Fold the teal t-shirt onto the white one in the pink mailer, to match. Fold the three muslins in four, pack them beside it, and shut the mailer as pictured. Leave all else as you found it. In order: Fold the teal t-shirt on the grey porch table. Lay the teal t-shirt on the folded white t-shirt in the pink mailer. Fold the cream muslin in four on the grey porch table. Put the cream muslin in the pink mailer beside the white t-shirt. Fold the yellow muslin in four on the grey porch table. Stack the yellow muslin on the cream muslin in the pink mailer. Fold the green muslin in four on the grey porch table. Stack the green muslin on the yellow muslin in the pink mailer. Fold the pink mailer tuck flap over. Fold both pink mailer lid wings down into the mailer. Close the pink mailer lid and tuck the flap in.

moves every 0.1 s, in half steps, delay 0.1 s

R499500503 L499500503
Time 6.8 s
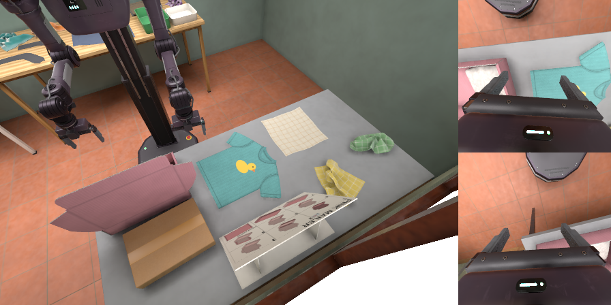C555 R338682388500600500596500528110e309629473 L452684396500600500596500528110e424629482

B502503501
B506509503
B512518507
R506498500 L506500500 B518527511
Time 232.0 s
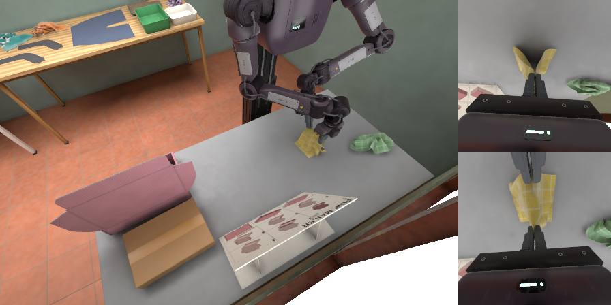C555 R601698395499600500591501541003e521647434 L593696417520588457591500542002e660627477

R490460497500516500500 L501460502501516497500
R490470497500518500500 L502468499501516497500
R490476497500518500500 L502474499501518496500
R490476497499520498500 L501476497500518494500
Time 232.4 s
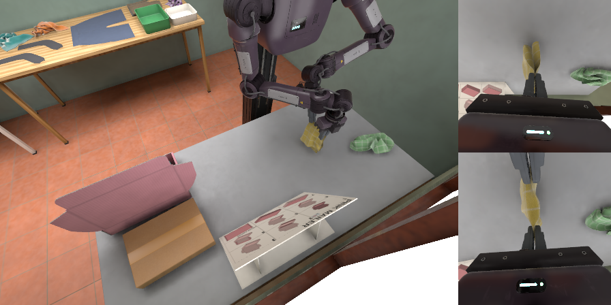C555 R599690394499600501596500529003e522647437 L593687417516588456595499530002e663626484

R488478496501522496500 L502478495500520494500
R488480496500524494500 L504480494502524493500
R489478498499526492500 L506480494502526493500
R489480498499528492500 L508480493499526492500
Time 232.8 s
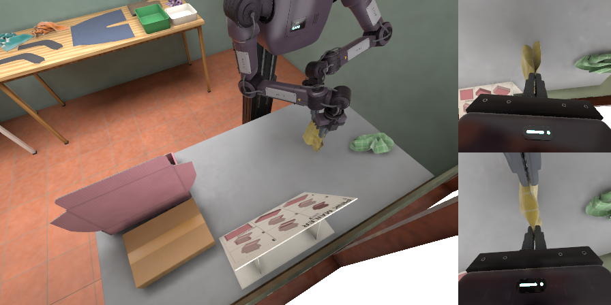C555 R597685393503600501599497512003e520648438 L595682415512588454599493514002e663626489

R486482497499528492500 L509480490498528490500
R487482494499530492500 L510480486500530489500
R488482496498532490500 L508482486500532489500
R487482498498532488500 L508482486498532490500
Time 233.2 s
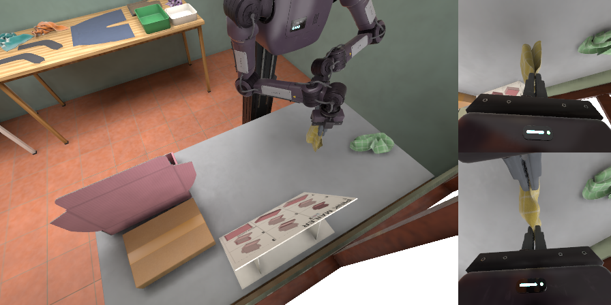C555 R595681392510600499599490490003e517648441 L597678413508587452599486491002e660628498

R486484497498534488500 L510484486500534487500
R488484496498534488500 L510484486500534487500e463522526
R488484496498534488500 L512484485498534488500e463522520
R488486496497534486500 L512486485500534487500e457526516
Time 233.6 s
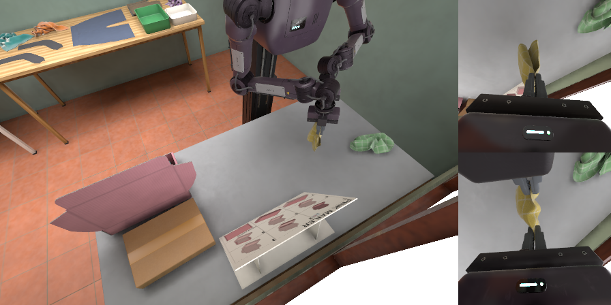C555 R592677391518598494592481465003e511648443 L599674409503586450591477466002e653632505

R489488498499534485500 L512488485500534487500e450528508
R487488498499532485500 L512486485500532487500
R488488496498532488500 L510490486500530487500
R488490496498530488500 L510490486498530490500
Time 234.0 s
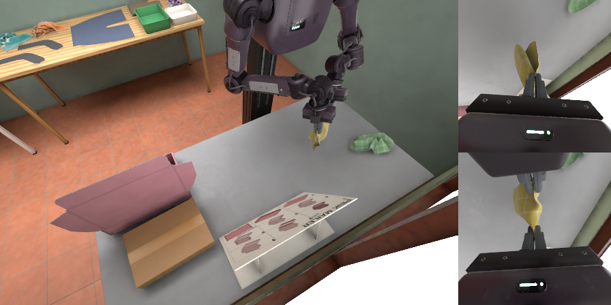C555 R590674390526596487577472443003e505648445 L602672406498586449577469445002e643638507

R490492497498528488500 L510490486498530490500
R491492499498528488500 L510492488500528489500
R490492497498526490500 L509494488500526489500
R490494497498522490500 L507494489499524492500e519496472
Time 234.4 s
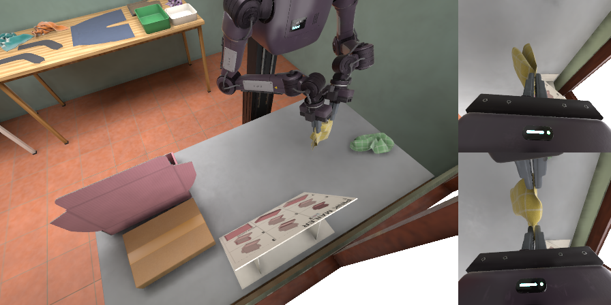C555 R588672389530593480560465428003e497647444 L605670403493586450561464429002e637642502

R493494498497520492500 L507494491499520492500e537486474
R494494500497518492500 L508496493500518494500e534486477
R494496500500514494500 L506498494500514494500e530488483
R494498500500512494500 L504498494499512496500e527488486
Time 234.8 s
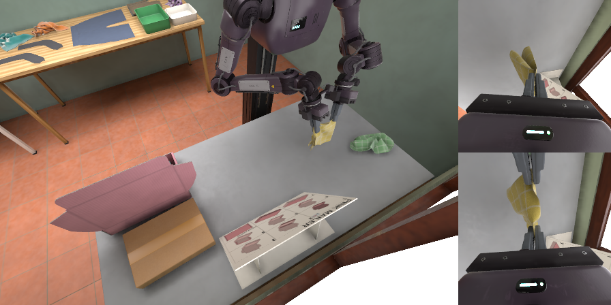C555 R586671389533591474547460421003e490645440 L607669400490586451547460421002e643640497

R496498501499508496500 L503498497499508496500
hold
hold
hold
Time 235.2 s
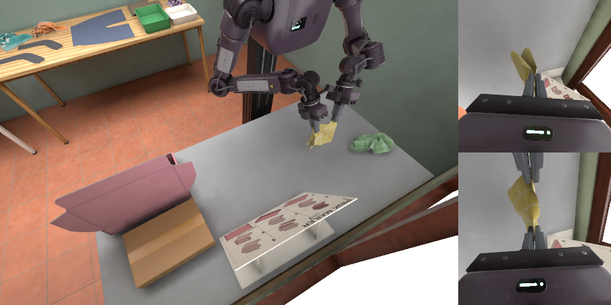C555 R586671388533590472542459419003e488645438 L607669399490586451542459419002e646639495

hold
hold
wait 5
B499497500
B496490500
